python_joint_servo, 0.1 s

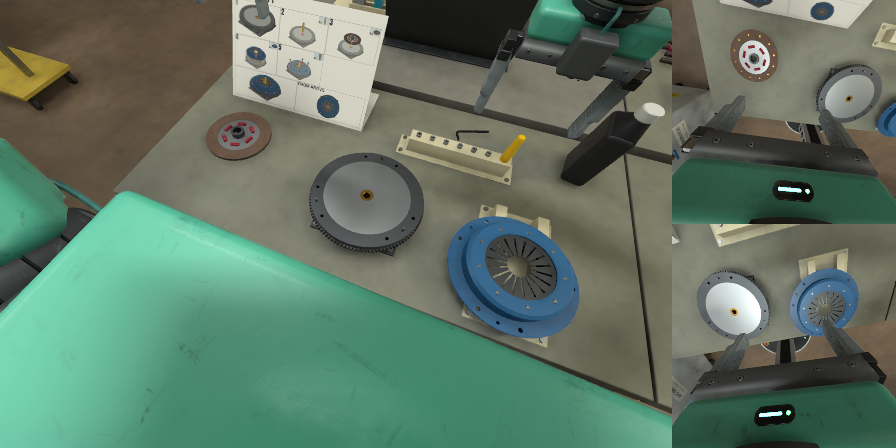R joints 110 32 -88 109 -70 96 -101, 490 -82 1139, 0 -1 -100, 0 -100 1, 110. L joints -23 131 28 101 126 -82 27, 531 399 1167, 0 -1 -100, 0 -100 1, 110. Torso joints 619. Base. Camera 112 33 1391, 44 18 -88, 40 -92 0
right.servo_j([1.924, 0.556, -1.534, 1.908, -1.215, 1.679, -1.766])
right.gripper.move(0.110)
left.servo_j([-0.409, 2.286, 0.491, 1.768, 2.204, -1.426, 0.473])
left.gripper.move(0.110)
torso.move(0.619)
base.move(0.000, 0.000, 0.000)

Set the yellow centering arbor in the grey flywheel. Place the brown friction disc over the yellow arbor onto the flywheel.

right.servo_j([1.918, 0.571, -1.536, 1.907, -1.219, 1.678, -1.780])
left.servo_j([-0.421, 2.304, 0.499, 1.762, 2.210, -1.423, 0.479])
base.move(-0.005, 0.008, 0.031)
